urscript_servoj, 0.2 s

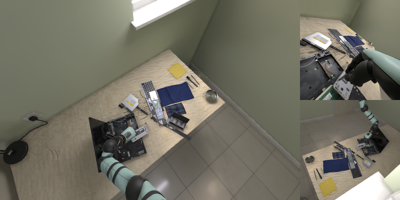R joints -30 22 42 77 -52 46, 423 16 879, 6 -4 -100, 11 -99 5, 0, tips 14 38 124, 21 53 125, 5 51 124, -12 43 55, -28 40 51. Torso joints 596. Base. Camera 246 -34 1777, 31 -22 -93, -59 -81 0
servoj([-0.5303, 0.3884, 0.7337, 1.3483, -0.9015, 0.8074])
rq_move(255)
set_thumb([0.014, 0.038, 0.124])
set_index([0.021, 0.053, 0.125])
set_middle([0.005, 0.051, 0.124])
set_ring([-0.012, 0.043, 0.055])
set_little([-0.028, 0.040, 0.051])
set_torso([0.596])
set_base([0.000, 0.000, 0.0000])

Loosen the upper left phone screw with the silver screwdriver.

servoj([-0.5252, 0.4022, 0.7077, 1.3455, -0.9113, 0.8307])
set_thumb([0.016, 0.049, 0.121])
set_index([0.020, 0.044, 0.121])
set_middle([0.005, 0.049, 0.123])
set_ring([-0.012, 0.042, 0.056])
set_little([-0.027, 0.040, 0.051])
